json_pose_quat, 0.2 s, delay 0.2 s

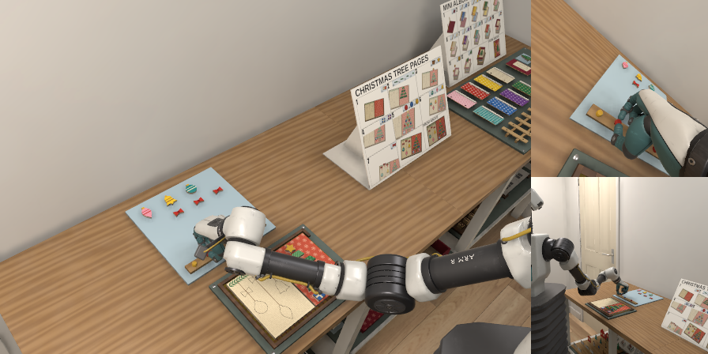R 600 -394 24, 0 0 -100, 72 -69 0, 1, tips 17 34 106, 18 57 108, 7 44 64, -9 41 57, -21 40 52. Base. Camera 502 309 1008, -1 -71 -71, -99 -7 9
{"arm": {"position": [0.600, -0.394, 0.024], "rotation": [0.002, -0.920, -0.392, 0.001], "gripper": 0.001, "thumb": [0.017, 0.034, 0.106], "index": [0.018, 0.057, 0.108], "middle": [0.007, 0.044, 0.064], "ring": [-0.009, 0.041, 0.057], "little": [-0.021, 0.040, 0.052]}, "base": [0.000, 0.000, 0.000]}

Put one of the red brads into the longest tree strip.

{"arm": {"position": [0.545, -0.384, 0.067], "rotation": [0.003, -0.921, -0.389, 0.001], "gripper": 0.000, "thumb": [0.018, 0.038, 0.104], "index": [0.020, 0.051, 0.105], "middle": [0.006, 0.044, 0.063], "ring": [-0.010, 0.043, 0.056], "little": [-0.022, 0.042, 0.050]}}
